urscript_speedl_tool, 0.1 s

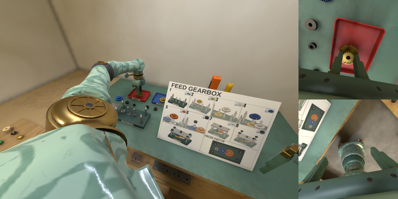R 295 275 41, 0 100 0, 47 0 -88, 110. L -76 476 681, 0 100 0, 38 0 92, 27. Base. Head 62 39. Camera 524, 0 63 78, 100 0 0

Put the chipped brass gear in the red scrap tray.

speedl(in_tool([0.000, 0.000, 0.000, 0.00, 0.00, 0.00]), a=5) # right
rq_move(0) # right
speedl(in_tool([0.000, 0.000, 0.047, 0.00, 0.00, 0.00]), a=5) # left
rq_move(255) # left
set_base([0.000, 0.000, 0.00])
set_head([0.00, 0.00])
